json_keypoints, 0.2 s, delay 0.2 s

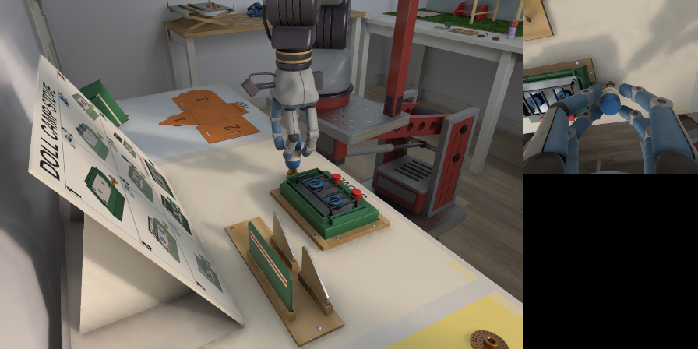R 595 252 73, 0 0 -100, -27 -96 0, 22, tips 18 -19 147, 18 19 147, -18 19 147, -18 -20 147. Base. Camera 985 760 393, -46 -73 -51, -84 55 -4
{"arm": {"points": [595.0, 252.0, 193.2, 600.6, 271.8, 73.2, 589.5, 231.3, 73.3], "thumb": [18.2, -18.8, 146.9], "index": [18.4, 19.2, 147.0], "middle": [-18.4, 18.9, 147.0], "ring": [-18.4, -19.7, 147.0]}, "base": [0.0, 0.0, 0.000]}

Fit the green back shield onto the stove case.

{"arm": {"points": [602.5, 260.3, 233.0, 604.2, 276.3, 113.0, 601.0, 243.5, 113.1], "thumb": [18.2, -13.6, 145.2], "index": [18.4, 12.1, 144.8], "middle": [-18.4, 11.4, 144.6], "ring": [-18.4, -12.1, 145.0]}}
